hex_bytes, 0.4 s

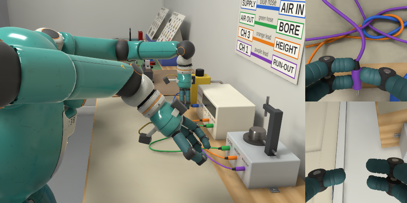R 119 337 601, 73 67 -13, 14 3 99, 23, tips 0 -21 130, 12 19 130, -12 20 131. L 130 453 1188, 1 100 -2, -2 2 100, 4, tips 0 12 128, 12 -9 130, -12 -10 130. Base. Camera 512, 1 34 94, 100 -2 0

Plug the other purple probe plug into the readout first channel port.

800800800800800800D098008008008008008008008008006A282B8DA7F580B7B6FFF800800800800800800800800800800800800
